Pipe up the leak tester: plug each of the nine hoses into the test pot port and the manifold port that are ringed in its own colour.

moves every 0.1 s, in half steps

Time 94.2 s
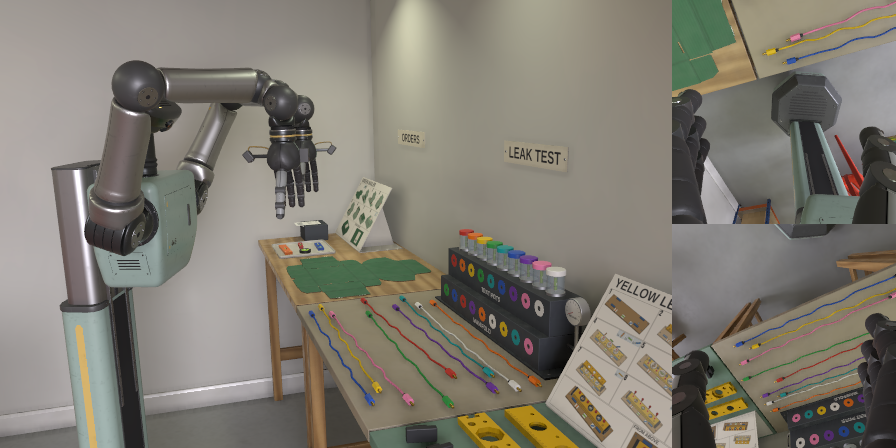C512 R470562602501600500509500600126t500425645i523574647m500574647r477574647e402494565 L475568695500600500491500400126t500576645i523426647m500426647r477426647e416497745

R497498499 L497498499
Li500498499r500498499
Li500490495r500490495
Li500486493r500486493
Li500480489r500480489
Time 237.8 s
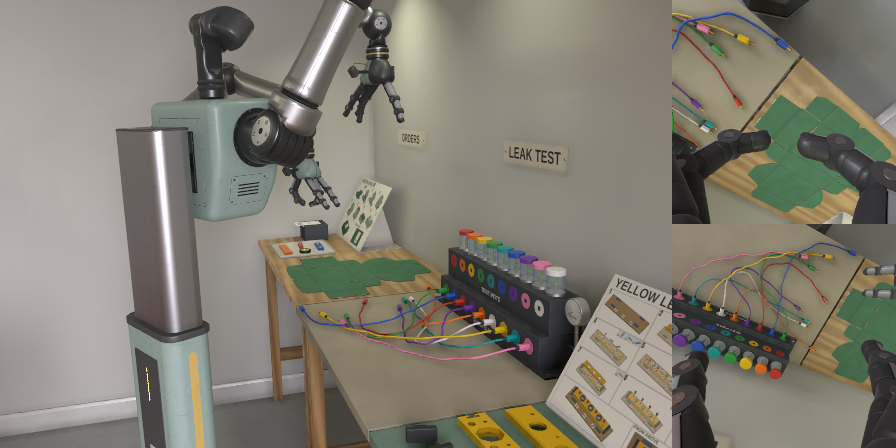C512 R526516669500600500430500571126t500424645i523602629m500574647r477602629e511447593 L471583716500600500423500564019t500520629i523397629m500482631r477398629e410484747

B499514566
B498513564
B499512560
B499511555
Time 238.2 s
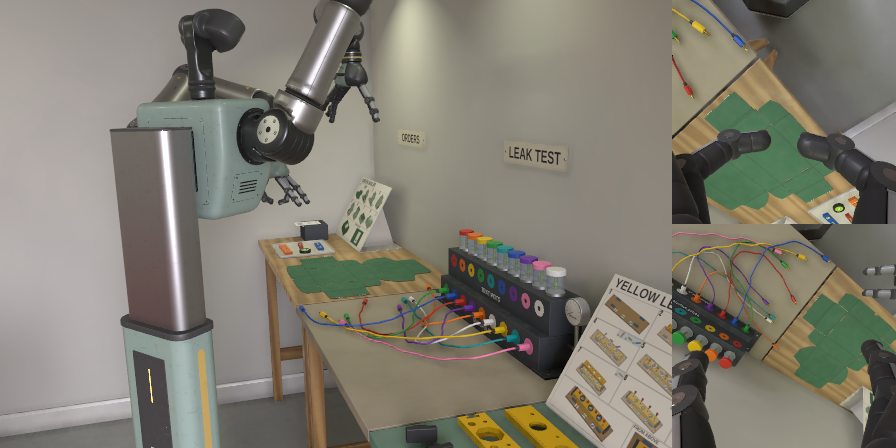C512 R509516694500600500417500556126t500424645i523602629m500574647r477602629e510447616 L446583729500600500412500548019t500520629i523397629m500482631r477398629e380484747

B499510550
B499509546
B499508541
B500508536
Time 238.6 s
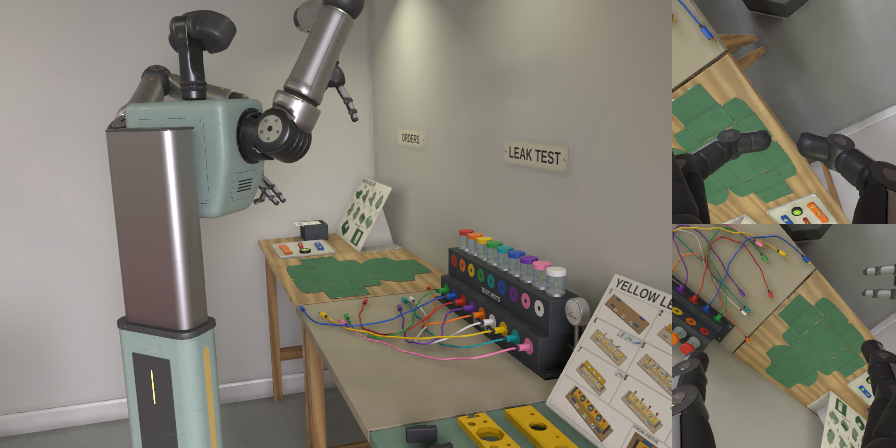C512 R494516709500600500410500543126t500424645i523602629m500574647r477602629e506447632 L427583735500600500406500534019t500520629i523397629m500482631r477398629e358484743

B500507531
B500505525
B499504520
B500503515
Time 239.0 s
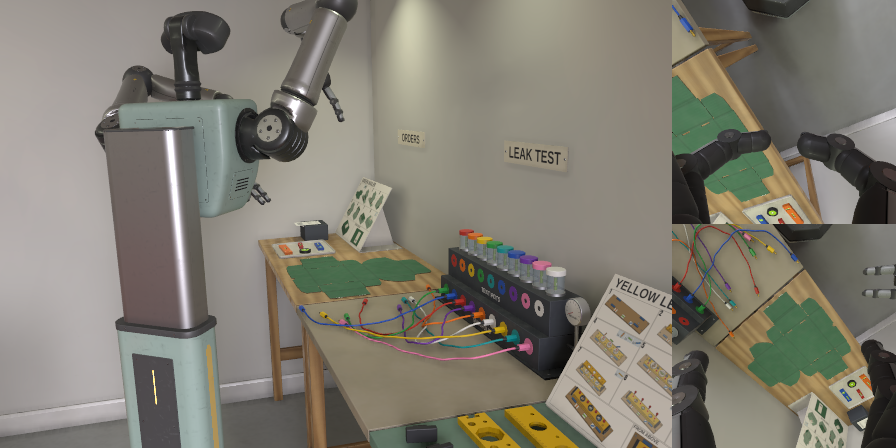C512 R484516717500600500407500536126t500424645i523602629m500574647r477602629e503447641 L415583737500600500404500527019t500520629i523397629m500482631r477398629e347484740

B500502509
hold
hold
hold
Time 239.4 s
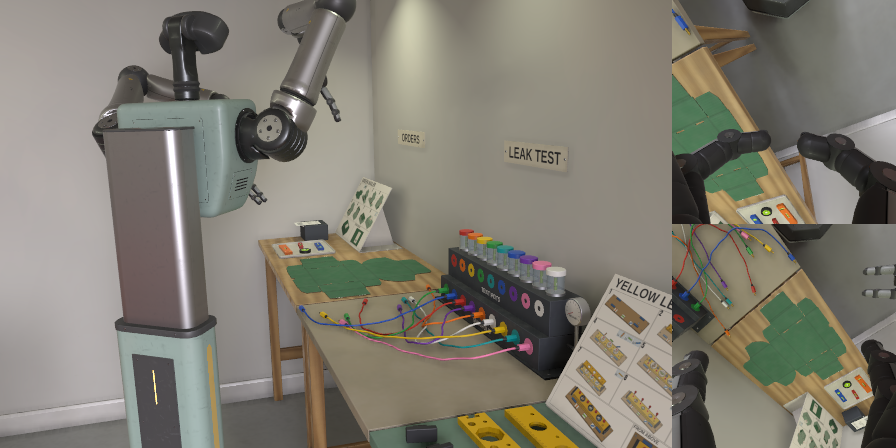C512 R482516718500600500406500534126t500424645i523602629m500574647r477602629e502447643 L413583738500600500403500525019t500520629i523397629m500482631r477398629e344484739

hold
hold
hold
hold
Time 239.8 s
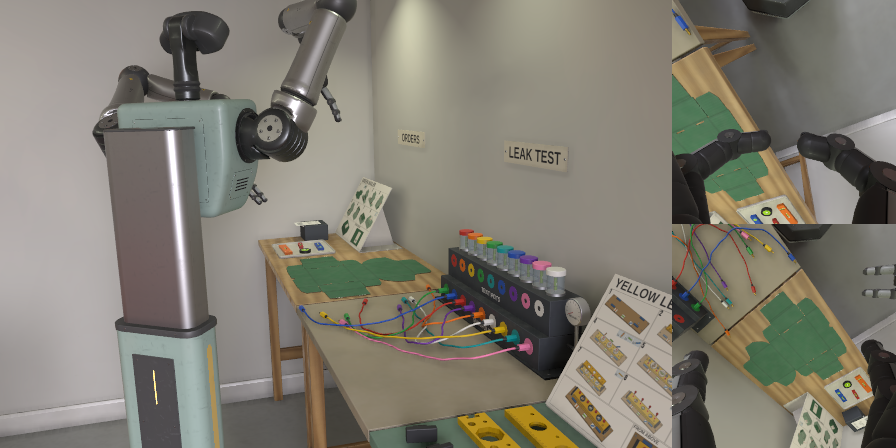C512 R483516718500600501406500534126t500424645i523602629m500574647r477602629e502447643 L413583737500600500403500525019t500520629i523397629m500482631r477398629e344484739

R499502498
R502510499499498503500
R502518499498498504500
R500524500498498504500e523518519
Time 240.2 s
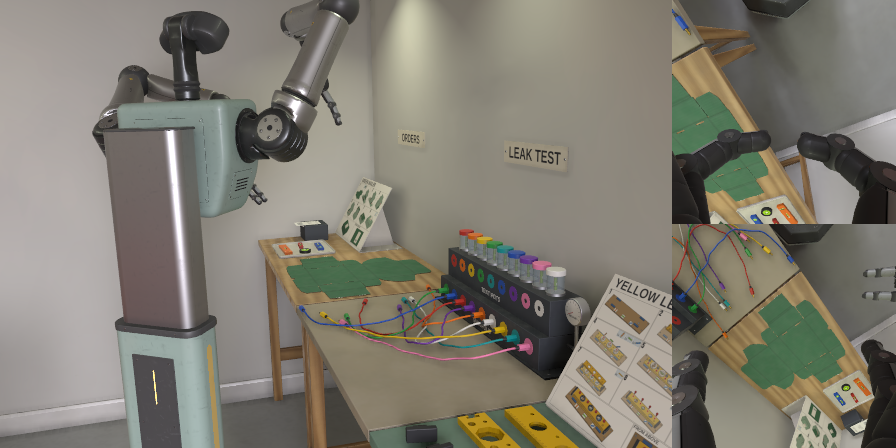C512 R483518718498600499406499533126t500424645i523602629m500574647r477602629e504448644 L413583737500600500403500525019t500520629i523397629m500482631r477398629e344484739

R500532500499498505500e532524523
R501540502497496506500e535530524
R501544502496496509500e539534526
R502550499496496509500e546542526
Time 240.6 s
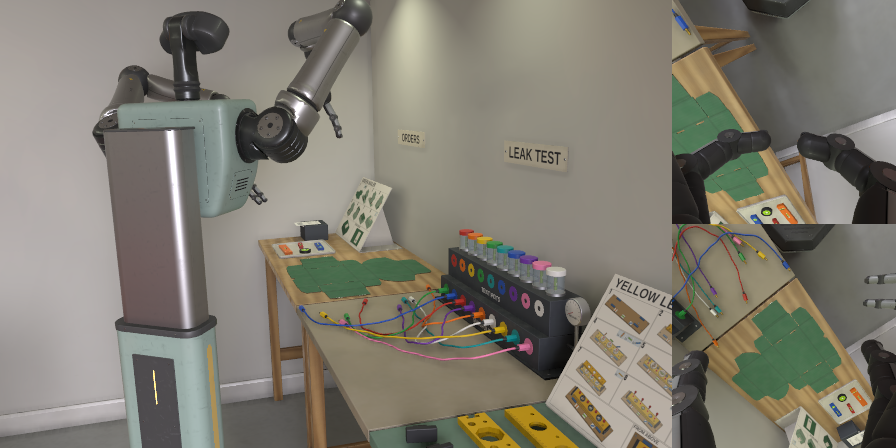C512 R483528719493600497405494531126t500424645i523602629m500574647r477602629e512455648 L413583738500600500403500525019t500520629i523397629m500482631r477398629e344484739

R502556499497496511500e550548526
R502562499498498513500e554556524
R502564496498500513500e554562521
R502568492498500513500e558570519
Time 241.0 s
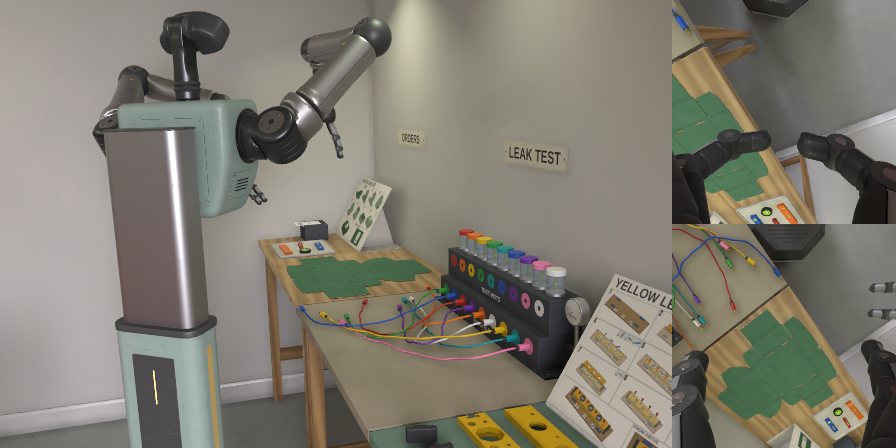C512 R484542719484598494406486530126t500424645i523602629m500574647r477602629e524467653 L413583737500600500403500525019t500520629i523397629m500482631r477398629e344484739

R502570492499500514500e557574513
R503572489499504514500e555578507
R505572485499506514500e554584501
R509574483502508515500e553588492
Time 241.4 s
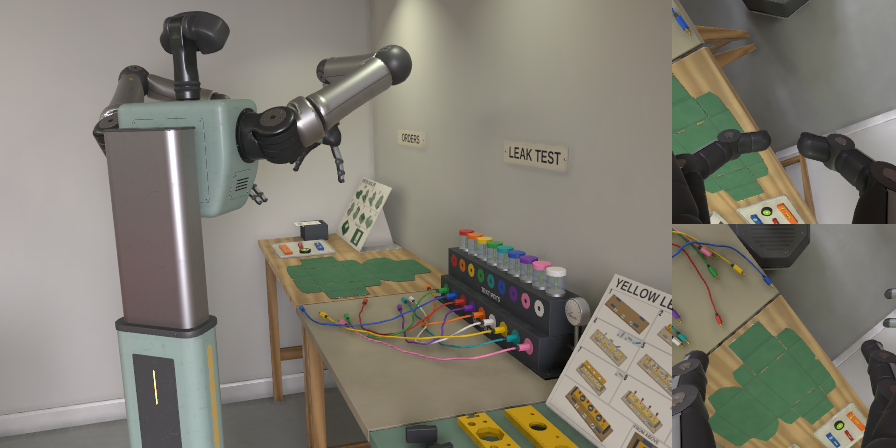C512 R485558717472596494409476533126t500424645i523602629m500574647r477602629e536484654 L413583737500600500403500525019t500520629i523397629m500482631r477398629e344484739

R511574479501510513500e550590482
R514572476502512511500e545588474
R516570472502516511500e538586466
R518570468501518509500e534582459
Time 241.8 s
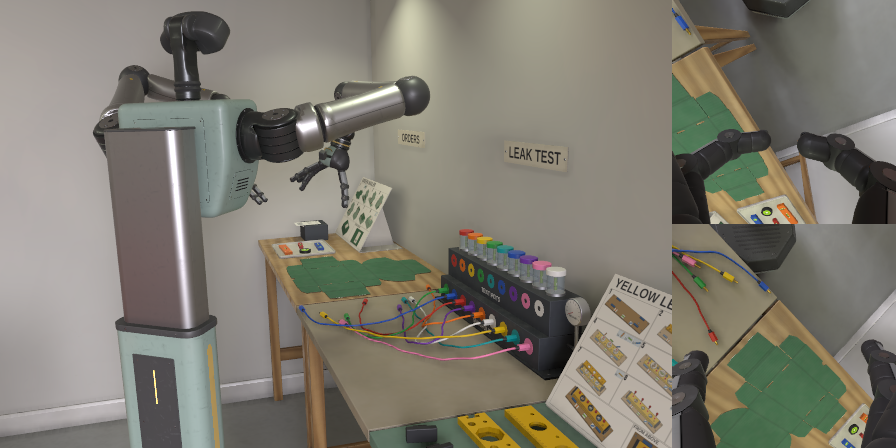C512 R488575712464593499415467542126t500424645i523602629m500574647r477602629e546503648 L414583737500600500403500525019t500520629i523397629m500482631r477398629e344484739

R524570465501520506500e529578450
R528568460502522503500e520574444
R532564456500522500500e519562438
R535560454499522498500e512554437
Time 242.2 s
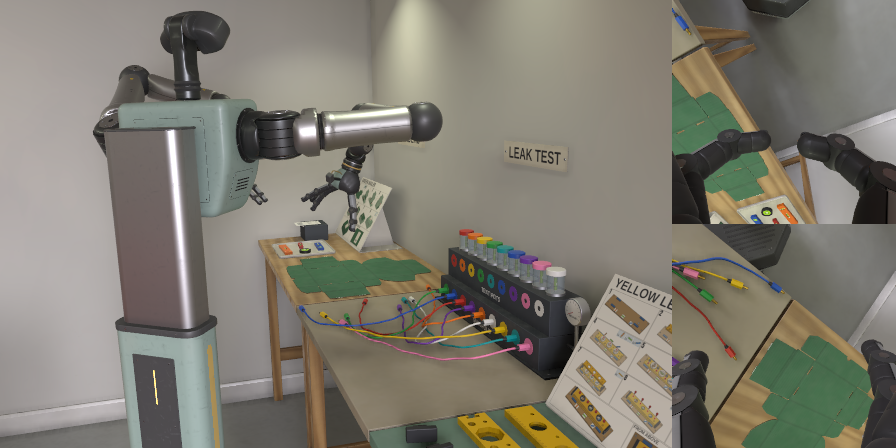C512 R495590704462592505424466555126t500424645i523602629m500574647r477602629e552519635 L414583737500600500403500525019t500520629i523397629m500482631r477398629e344484739

R538556450498522497500e508542435
R539552444499522494500e506532431
R540548442497522490500e501524434
R543544440496522489500e497516437
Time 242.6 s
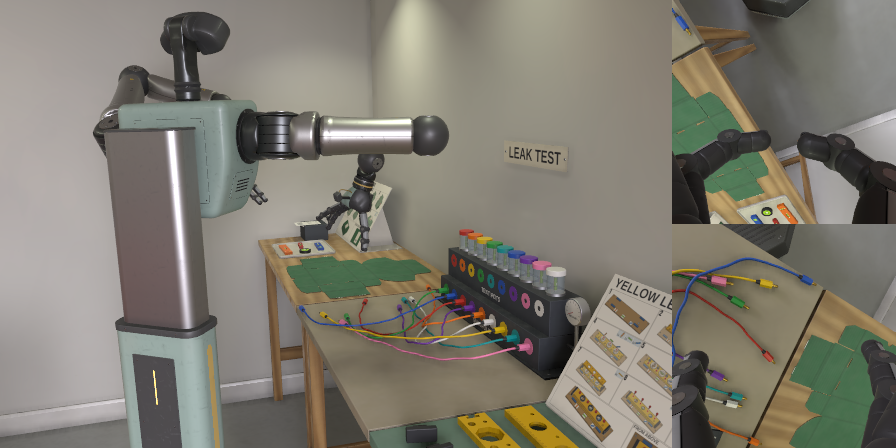C512 R505602692468594509433471568126t500424645i523602629m500574647r477602629e553527619 L414583737500600500403500525019t500520629i523397629m500482631r477398629e344484739

R542536441497520488500e494510439
R541530439496518486500e493502444
R539526440494516485500e492494451
R540520442494516485500
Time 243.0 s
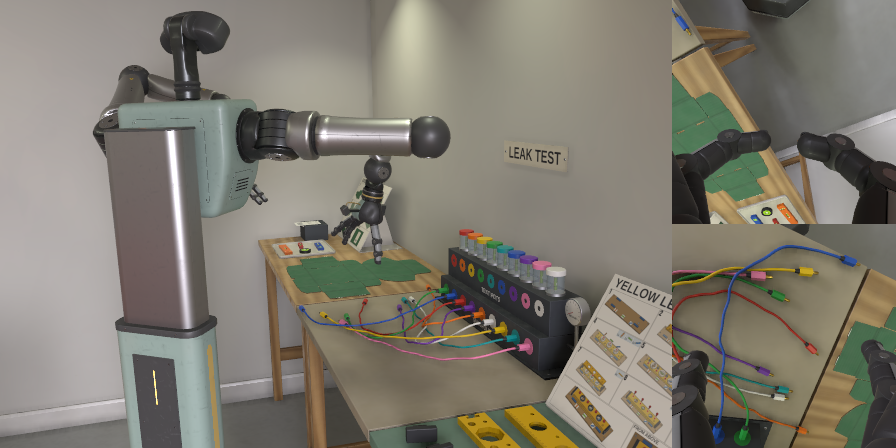C512 R515609679479597510441480578126t500424645i523602629m500574647r477602629e551527605 L414583737500600500403500525019t500520629i523397629m500482631r477398629e344484739

R537516445494514485500
R532512448494510485500
R528506453495508487500
R525504460496508489500
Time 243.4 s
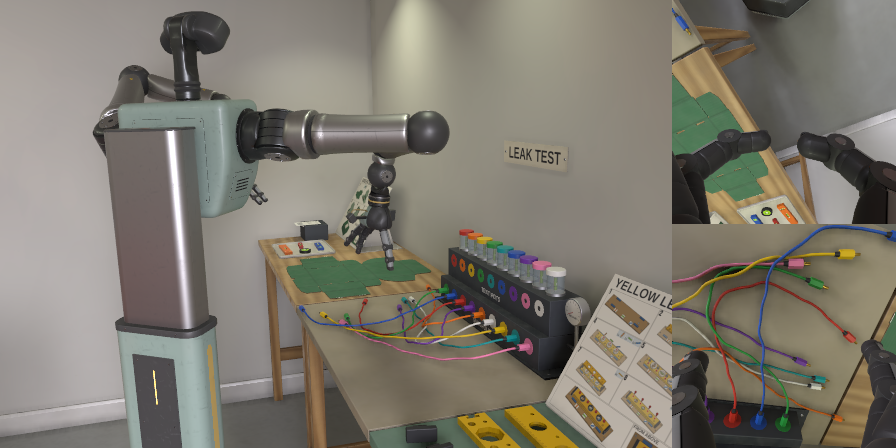C512 R523612668490599507446489583126t500424645i523602629m500574647r477602629e549524596 L414583737500600500403500525019t500520629i523397629m500482631r477398629e344484739

R521502464496506489500e494482482 Le503500501
R516500472497504490500
R514500476498504492500
R509498483499504494500
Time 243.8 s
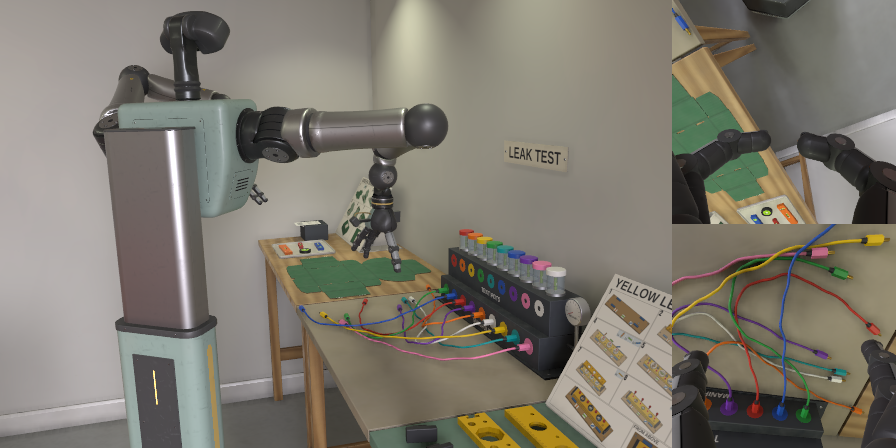C512 R527612663496600505448494585126t500424645i523602629m500574647r477602629e548520592 L414583737500600500403500525019t500520629i523397629m500482631r477398629e344484739

R502498492
hold
hold
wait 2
R496498498
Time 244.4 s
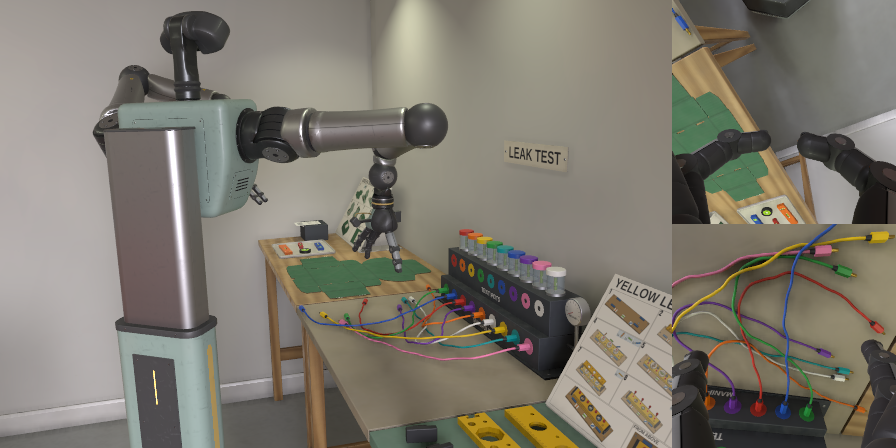C512 R528612662497600505449494586126t500424645i523602629m500574647r477602629e548520591 L414583737500600500403500525019t500520629i523397629m500482631r477398629e344484739

R494496497
hold
hold
R496500500
R486506508500494500500t500504500m500496500
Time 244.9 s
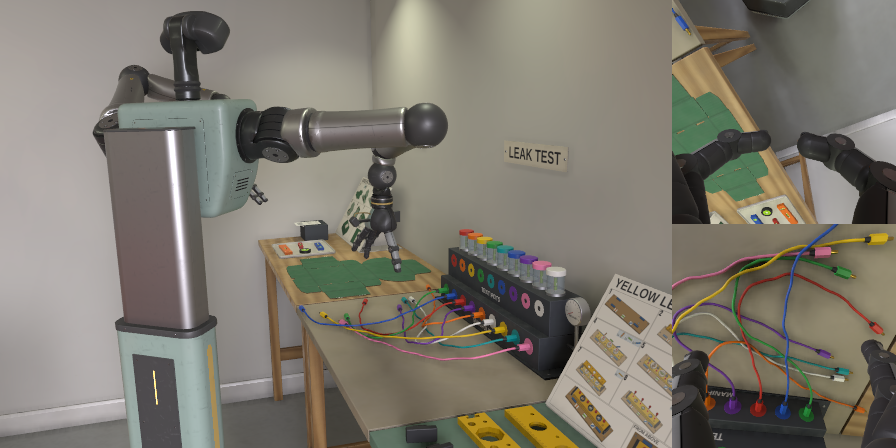C512 R527612662497600505449494586126t500424645i523602629m500574647r477602629e548520591 L414583737500600500403500525019t500520629i523397629m500482631r477398629e344484739

R473512518500486500500t500507500m500493500
R456522531500476500500t500510500m500490500
R442532543499464498500t500511500m500490500
R428542554500454500500t500509500m500490500
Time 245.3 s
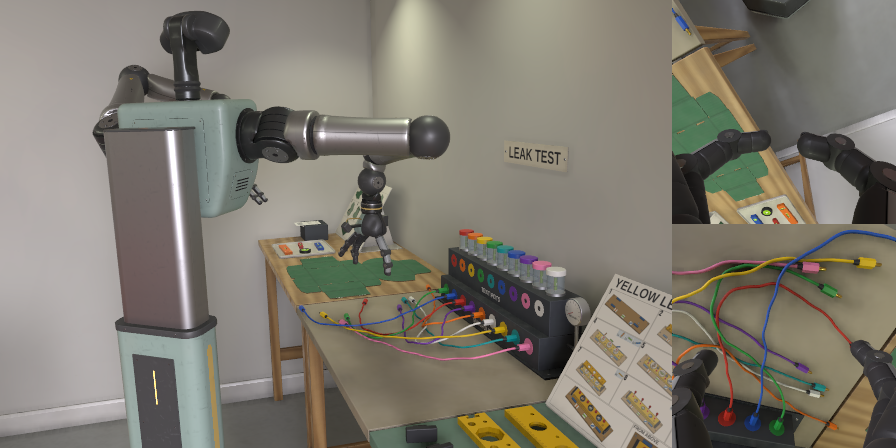C512 R518617669496600504434495575111t500434645i523602629m500563647r477602629e551529603 L414583737500600500403500525019t500520629i523397629m500482631r477398629e344484739

R416546561500448500500t500508499m500489499e507576614
R409550566500444500500t500506499m500489499e498562631
R412548568502444499500t500506500m500489500e488540637
R411548566500444500500t500507500m500490499e479520642
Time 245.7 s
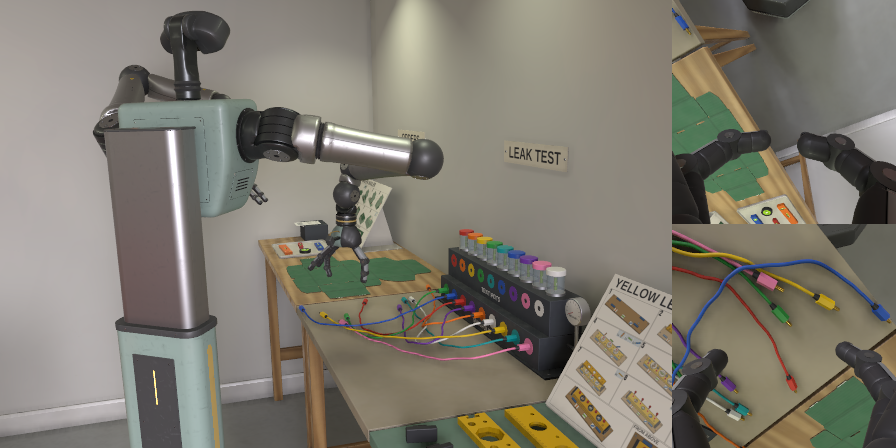C512 R500628683495600502409495542090t500442645i523602629m500550646r477602629e551542630 L414583737500600500403500525019t500520629i523397629m500482631r477398629e344484739

R410548565500444500500t500508500m500489494e469504644
R410550565501444502500t500509500m500489490e454492646
R414550563501446502500t500509499m500489486e445492635
R426542555502452499500t500509496m500490489e442510606
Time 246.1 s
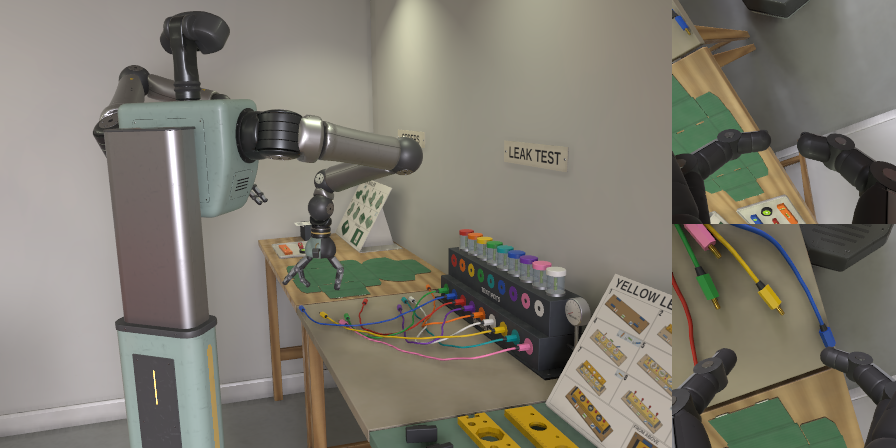C512 R481640698495600499400495501067t500451645i523602629m500536637r477602629e541542661 L414583738500600500403500525019t500520629i523397629m500482631r477398629e344484739

R435534548502460499500t500509493m500490494e446518581
R452526533501472502500t500509490m500490498
R467518519501484502500t500509488m500490500
R483508507501492502500t500509490m500495500
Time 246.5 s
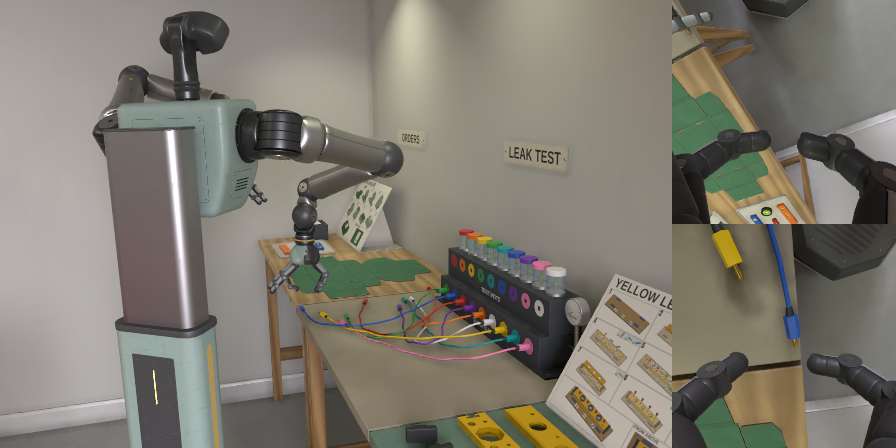C512 R470646706495600498403495478043t500463636i523602629m500524631r477602629e531546674 L413583738500600500403500525019t500520629i523397629m500482631r477398629e344484739

R497500502t500509493m500495500
R499498498500500500500t500508497m500496500
Rt500507500
R499498498t500506501
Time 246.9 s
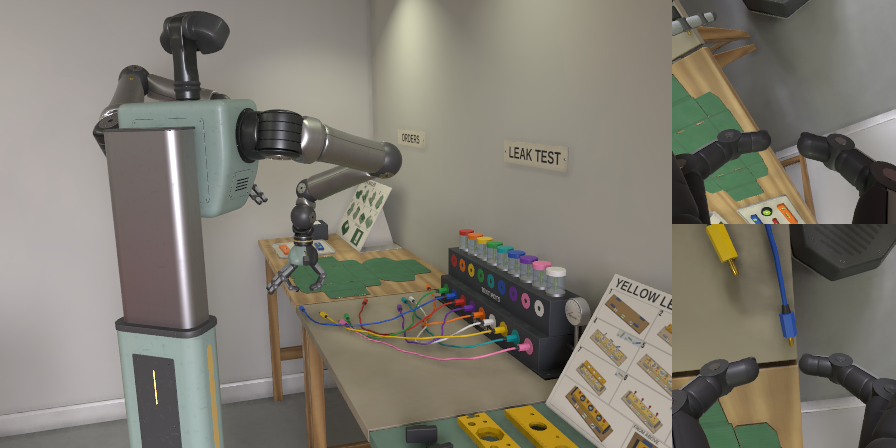C512 R469646707495600498403495477029t500472628i523602629m500519631r477602629e531546675 L414583737500600500403500525019t500520629i523397629m500482631r477398629e344484739

Rt500506501
Rt500505500
Rt500504500
R499500498t500501499m500497499
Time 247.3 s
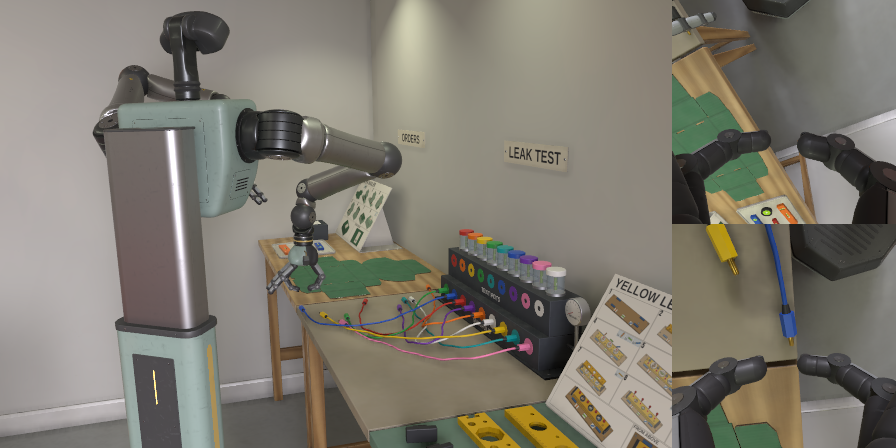C512 R469646707495600498403495477022t500478630i523602629m500518631r477602629e531546675 L413583737500600500403500525019t500520629i523397629m500482631r477398629e344484739

R499508494500498500500m500499500
R496516486500496500500t500500499m500499499
R495528480500494500500t500502500m500501500
R495538475502492499500
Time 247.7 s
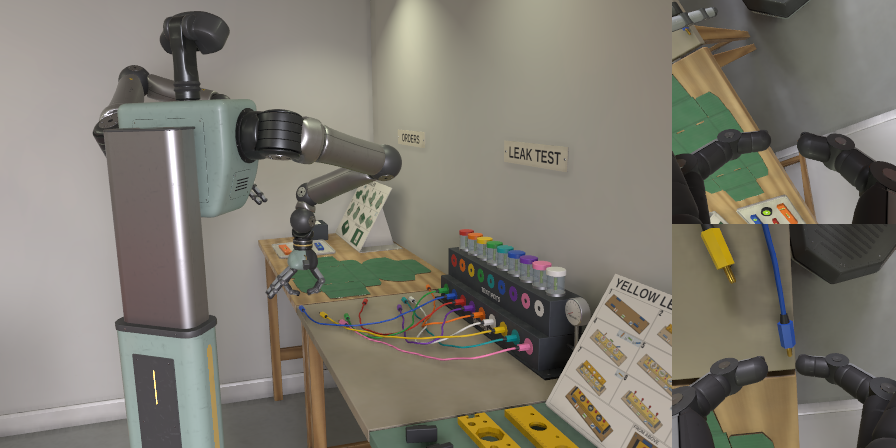C512 R469650704495600498404495474021t500478629i523602629m500517630r477602629e531548674 L413583737500600500403500525019t500520629i523397629m500482631r477398629e344484739

R495540473503492501500
R494542471501492502500
R496532481500494500500t500501500
R498522492t500501500m500499500
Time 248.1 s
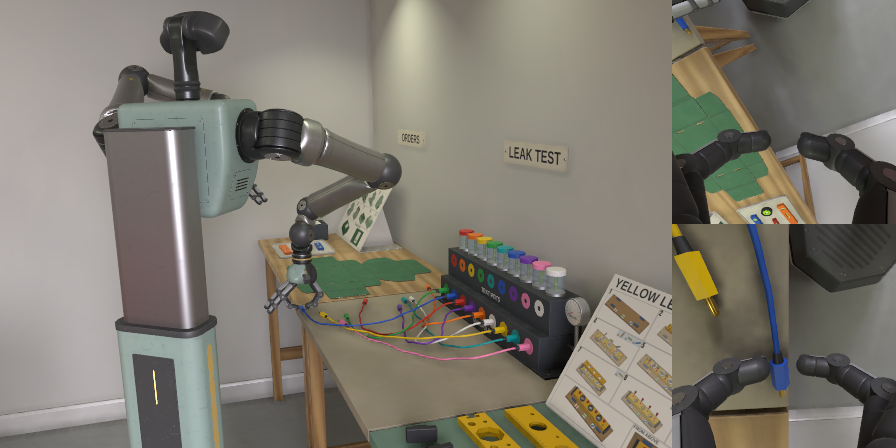C512 R468659699495600498405495468019t500480629i523602629m500517630r477602629e530553672 L414583737500600500403500525019t500520629i523397629m500482631r477398629e344484739

R499514498t500505500m500495500
R499508498t500500499
R500504500t500499500m500495500
Rm500495500
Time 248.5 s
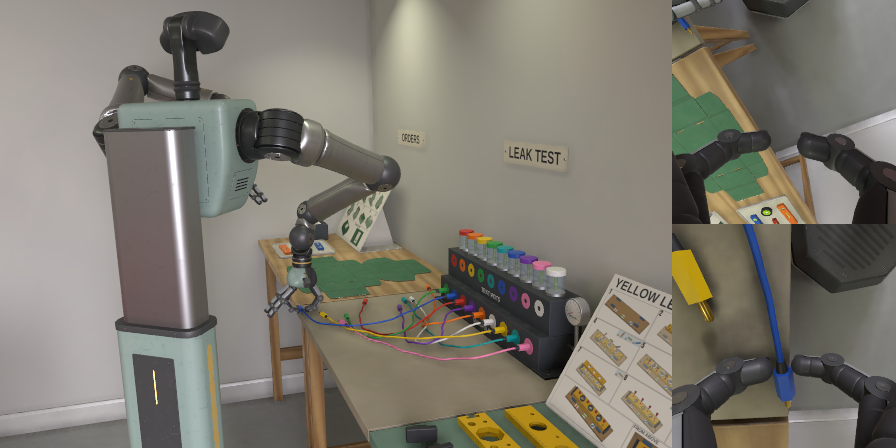C512 R468661699495600498405495468013t500482628i523602629m500513630r477602629e530555672 L413583737500600500403500525019t500520629i523397629m500482631r477398629e344484739

R502502499t500498501m500495500
Rm500495500
R503504498t500501500m500497498
R504504500t500506498i500496504m500489493r500496504
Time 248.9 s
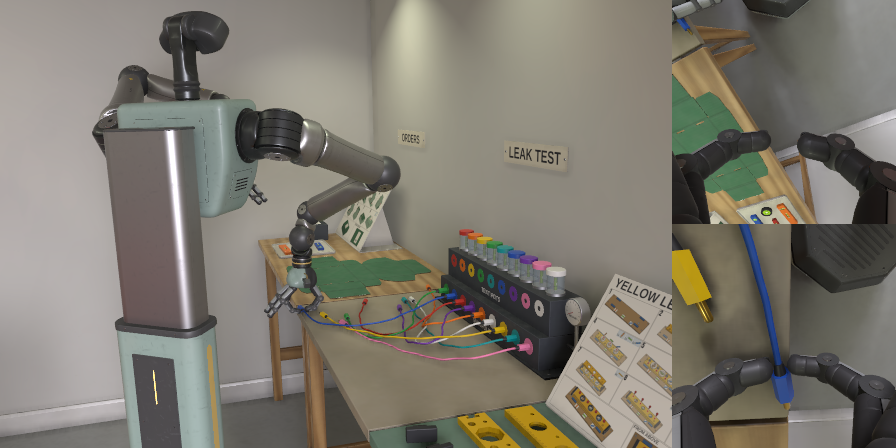C512 R468662699495600498405495468010t500482627i523602629m500510631r477602629e530555672 L413583737500600500403500525019t500520629i523397629m500482631r477398629e344484739

R504496500t500511496i500494505m500482487r500494505
R504486500t500511495i500494505m500479485r500494505
R505470501t500510496i500494505m500478485r500494505
R499460498t500510496i500494505m500481487r500494505
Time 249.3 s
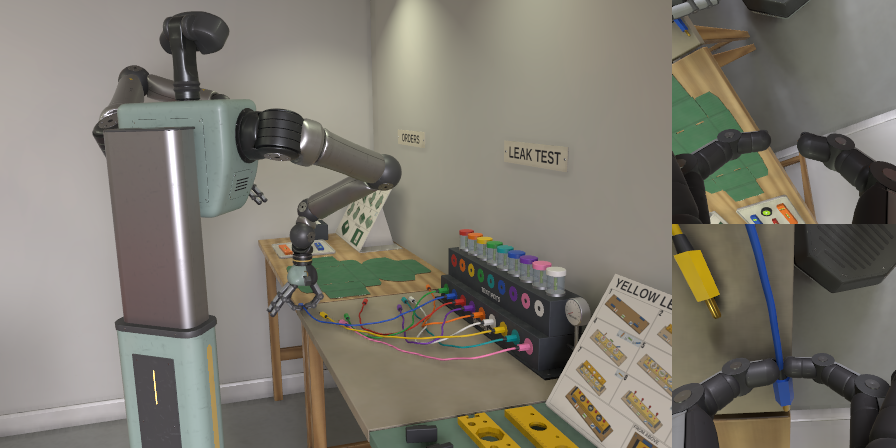C512 R468659700495600498405495468001t500487625i523596634m500506629r477596634e531553672 L413583738500600500403500525019t500520629i523397629m500482631r477398629e344484739

R498454497i500493505r500493505
R499450498t500511495i500494504m500481486r500494504e509468507
R499456498m500480486
R500464500t500511495i500495503r500495503
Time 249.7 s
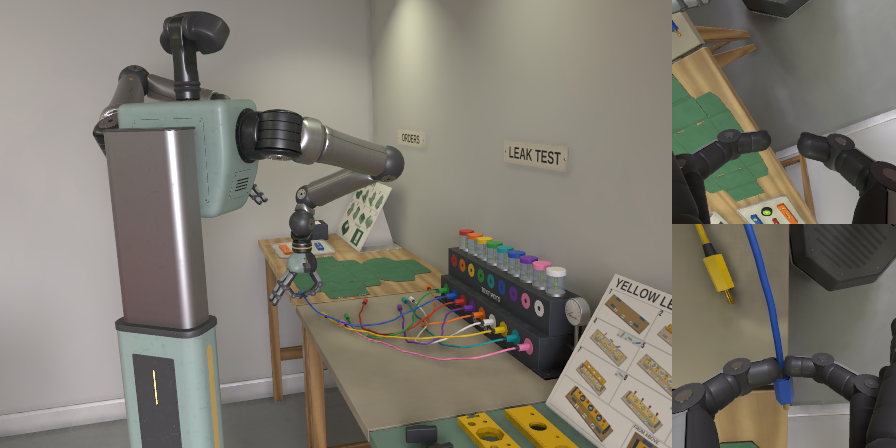C512 R468649699495600499405495468001t500488626i523589640m500507630r477589640e533547672 L413583737500600500403500525019t500520629i523397629m500482631r477398629e344484739

R500480500
R499492498i500495503m500479485r500495503
hold
hold
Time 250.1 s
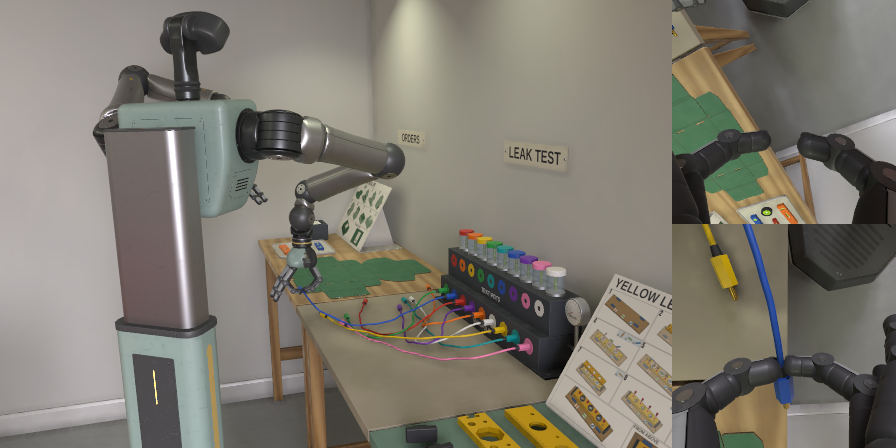C512 R468646700495600498405495468001t500488627i523584643m500507631r477584643e533546672 L413583737500600500403500525019t500520629i523397629m500482631r477398629e344484739

R499500498
Rt500512494i500498501m500478484r500498501
hold
R501500497
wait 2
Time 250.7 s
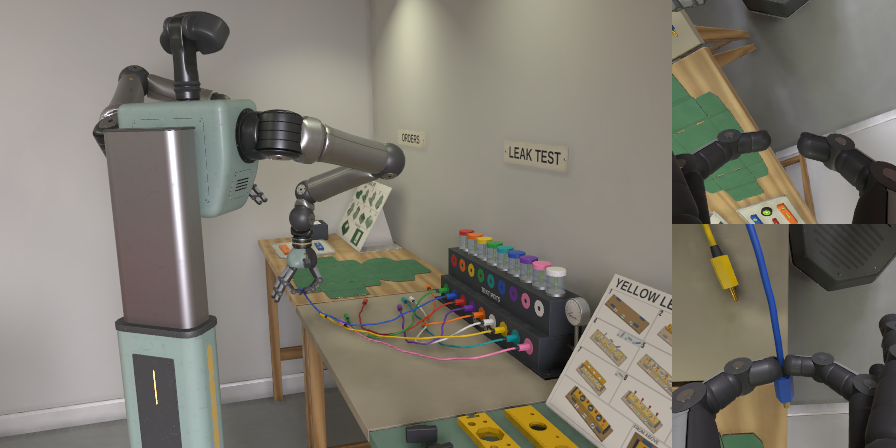C512 R469647699495600498405495468001t500488627i523583643m500507631r477583643e533546672 L413583737500600500403500525019t500520629i523397629m500482631r477398629e344484739

hold
R505486492500502500500
R510468482500506500500
R519448470500514500500
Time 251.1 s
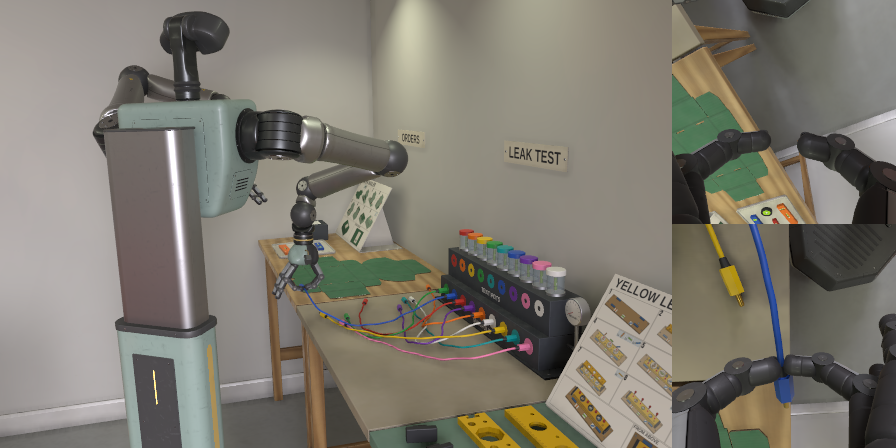C512 R470642697495600498404495472001t500489627i523583643m500507631r477583643e535544671 L413583738500600500403500525019t500520629i523397629m500482631r477398629e344484739

R531432458501522502500e537448460
R548424444501532502500e550430436
R562424436501542502500e557436404
R580442434499546503500
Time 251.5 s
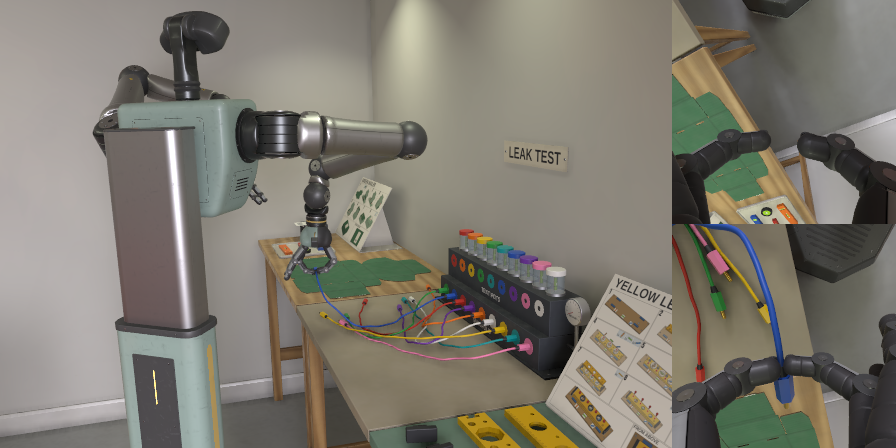C512 R482626685494600501400494498001t500489627i523583643m500507631r477583643e546532655 L413583737500600500403500525019t500520629i523397629m500482631r477398629e344484739

R597462440499548503500
R608478439501546502500
R613486431500546500500
R609484417500548500500
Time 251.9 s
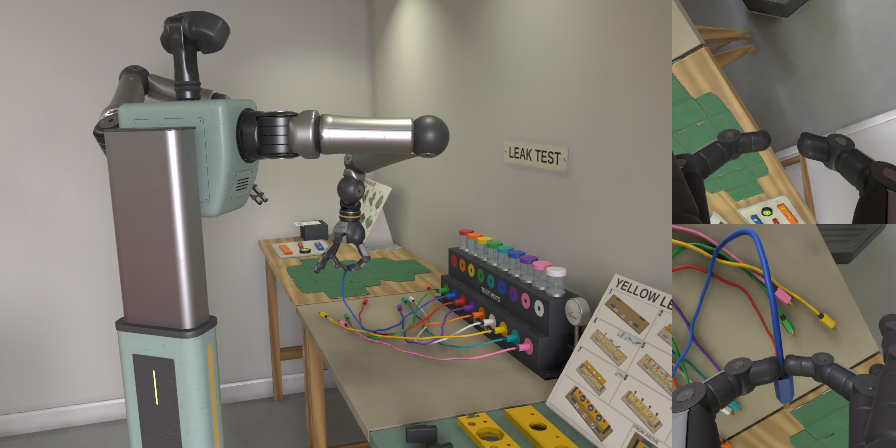C512 R507622671493600504406492533001t500489627i523583643m500507631r477583643e553527617 L414583737500600500403500525019t500520629i523397629m500482631r477398629e344484739

R599480412500546500500
R590472405500546500500
R581470406502546499500
R584474413503548501500e431478376 Le504500500
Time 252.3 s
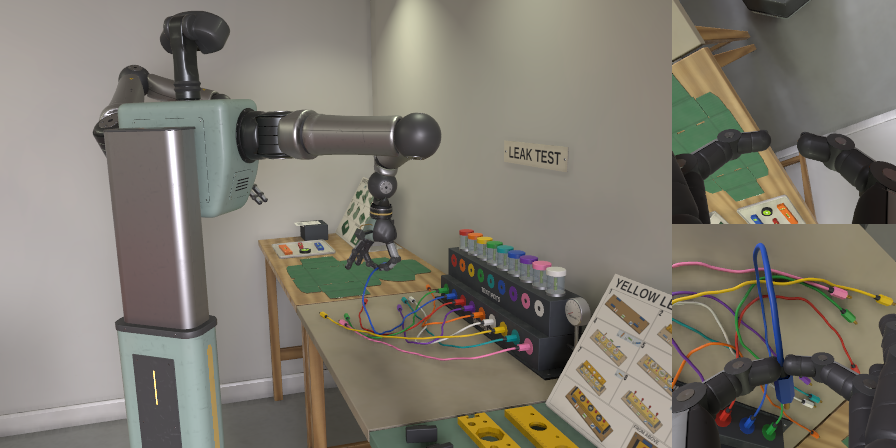C512 R527616650494599508424490564000t500489627i523583643m500507631r477583643e542525579 L414583737500600500403500525019t500520629i523397629m500482631r477398629e344484739

R592482420501548502500e439460408
R603486430500546500500e454462441
R612490438501546497500e465478460
R617496450501546497500e482494478
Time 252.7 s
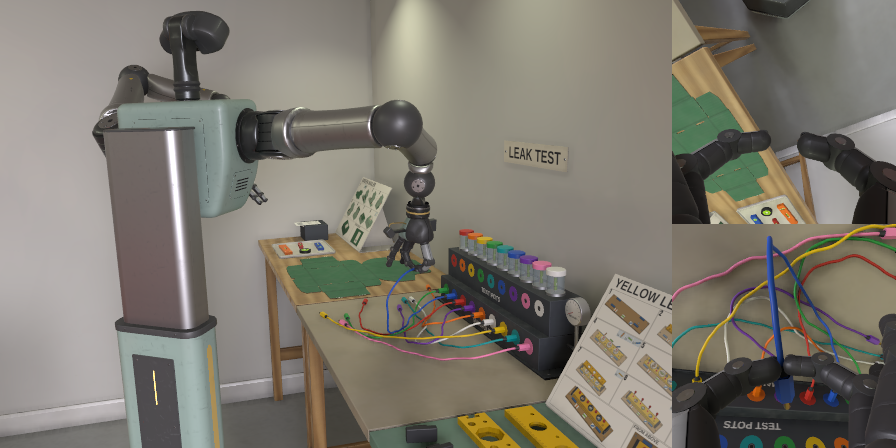C512 R551614636496599511451488587000t500489627i523583643m500507631r477583643e530518563 L414583737500600500403500525019t500520629i523397629m500482631r477398629e344484739

R617500461502542499500e501502502
R621508473502534499500e518504519
R614520484499522498500e533512536
R590538495e539512547
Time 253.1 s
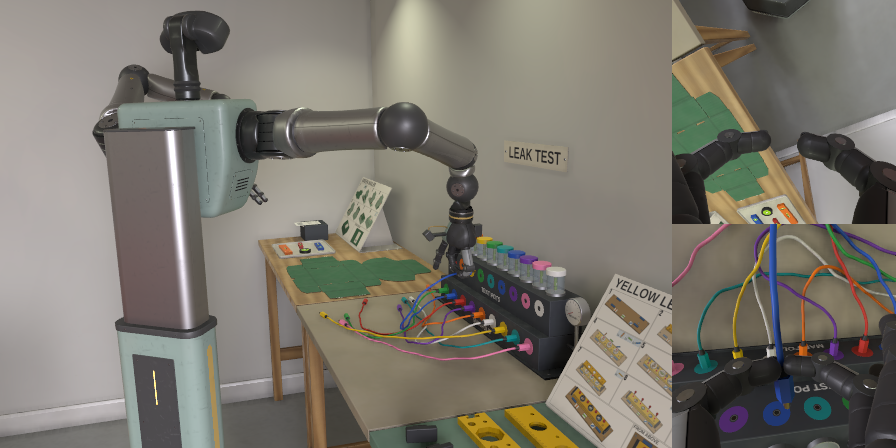C512 R577617631499599513472487595000t500489627i523583643m500507632r477583643e533519566 L414583737500600500403500525019t500520629i523397629m500482631r477398629e344484739

R564554502499502498500
R537552504
R517538501
R504518500
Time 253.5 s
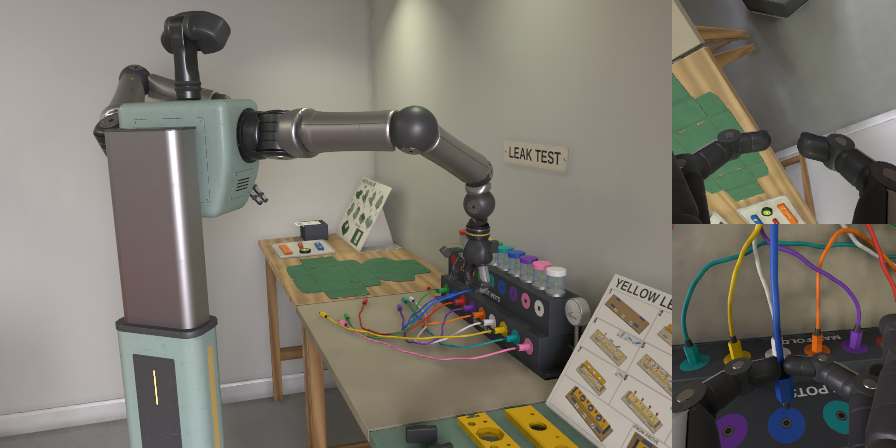C512 R585628632499599512472488595000t500489627i523583643m500507632r477583643e539521575 L414583737500600500403500525019t500520629i523397629m500482631r477398629e344484739

hold
hold
hold
hold
hold
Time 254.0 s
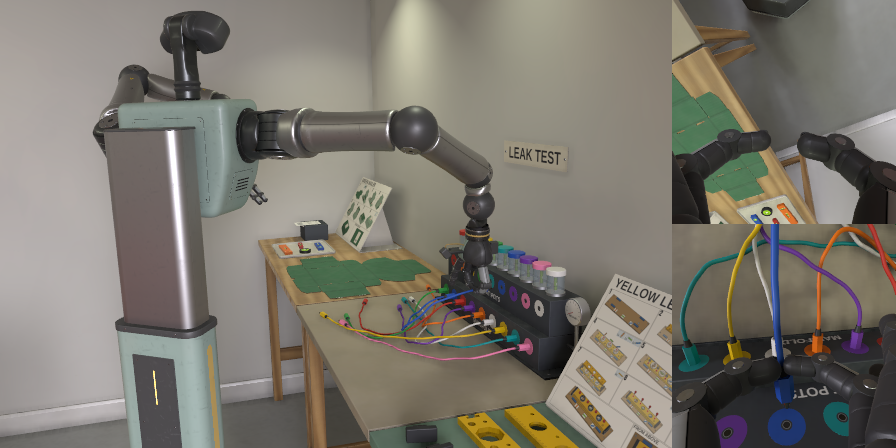C512 R585628632499599512472488595000t500489627i523583643m500507632r477583643e540521575 L414583737500600500403500525019t500520629i523397629m500482631r477398629e344484739

R497496499
R496494500
hold
hold
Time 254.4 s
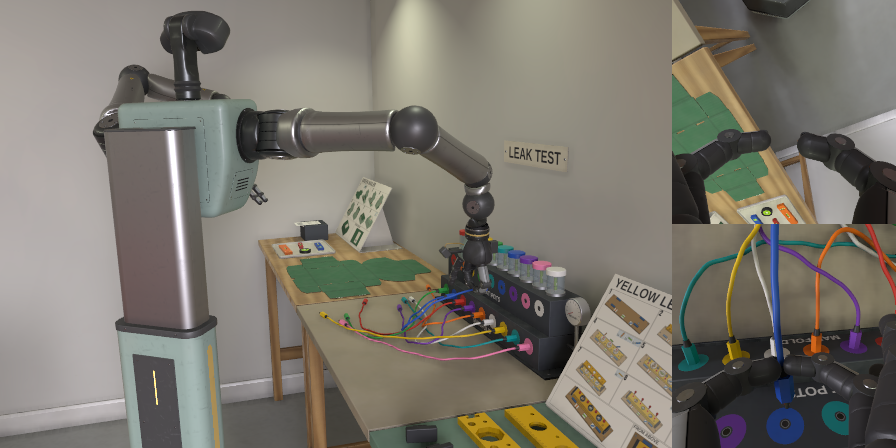C512 R585627632499599512472488595000t500489627i523583643m500507632r477583643e540521575 L414583737500600500403500525019t500520629i523397629m500482631r477398629e344484739

hold
R509498499
R518498503
R521498504
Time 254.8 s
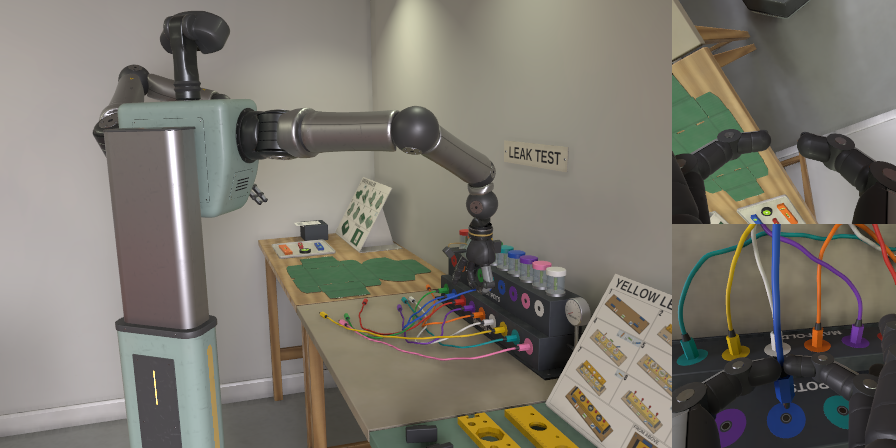C512 R587627632499599512472488595000t500489627i523583643m500507632r477583643e540521576 L414583737500600500403500525019t500520629i523397629m500482631r477398629e344484739

R518498503
R514498501
R512498500
R510500501
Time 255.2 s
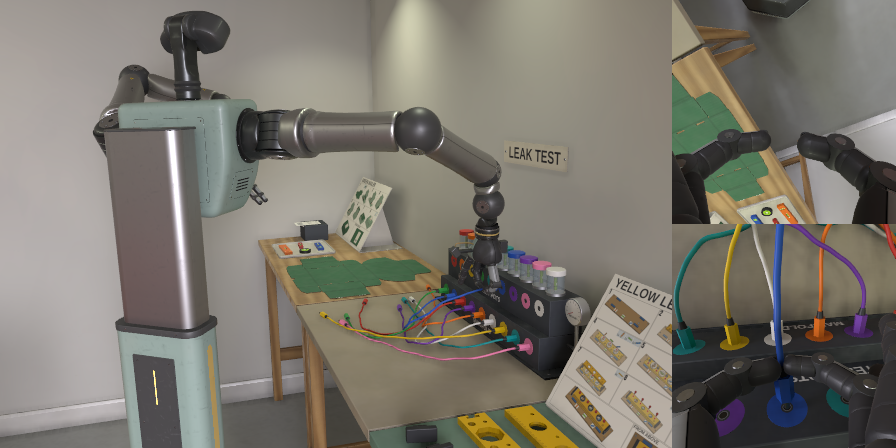C512 R591627633499599512472488595000t500489627i523583643m500507632r477583643e542522579 L414583737500600500403500525019t500520629i523397629m500482631r477398629e344484739

R505504501
R504502502
R505496504
R507494508500500500500
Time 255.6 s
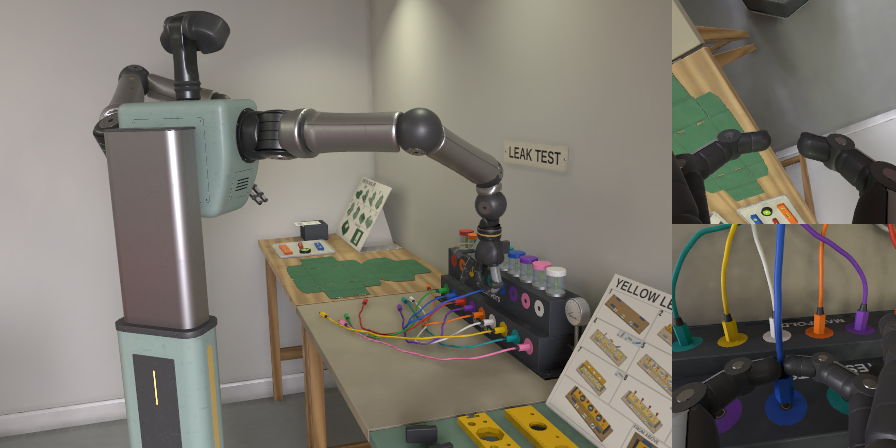C512 R592628634499599512472488595001t500489627i523583643m500507632r477583643e543522581 L414583737500600500403500525019t500520629i523397629m500482631r477398629e344484739

R512494512
R519494512
R522492510
R524492509
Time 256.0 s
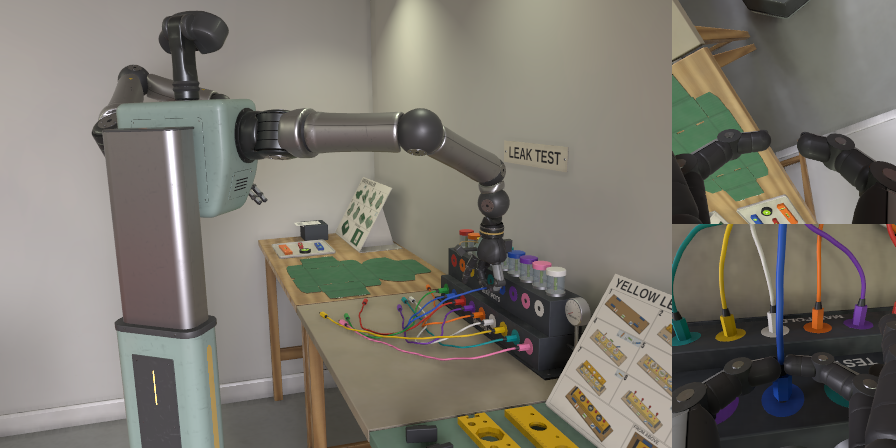C512 R594627634498599511472488595001t500488628i523583643m500507632r477583643e544523583 L413583737500600500403500525019t500520629i523397629m500482631r477398629e345484739

R529492510502500499500
R533494513
R538496517
R540496521
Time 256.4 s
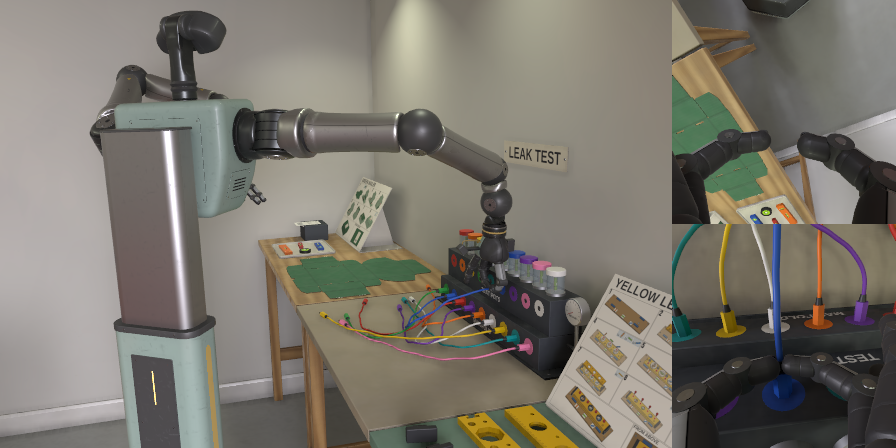C512 R595627635497599511473489595001t500488629i523583643m500506631r477583643e545524586 L413583737500600500403500525019t500520629i523397629m500482631r477398629e345484739

R536494521t500514491i500499500m500477483r500499500
R536490518
R535490516i500498501r500498501
R523494512t500516490i500497501m500477482r500497501
